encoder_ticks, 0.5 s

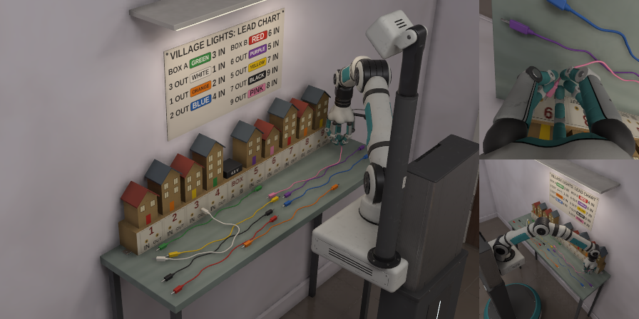R joints 44 48 72 1 61 -103, 532 -452 917, -1 2 -100, 51 86 1, 17, tips 0 -16 147, 16 -5 147, 9 13 147, -9 15 147, -16 -7 147. Torso joints 667. Base. Camera -800 1597 2229, 58 -64 -50, -74 -67 1
2548,2595,2871,2055,2739,872,17,0,-16,147,16,-5,147,9,13,147,-9,15,147,-16,-7,147,667,0,0,2048

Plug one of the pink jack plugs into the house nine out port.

2550,2640,2822,2048,2729,739,13,0,-16,147,16,-5,147,10,13,147,-11,1,141,-10,6,142,667,0,0,2048
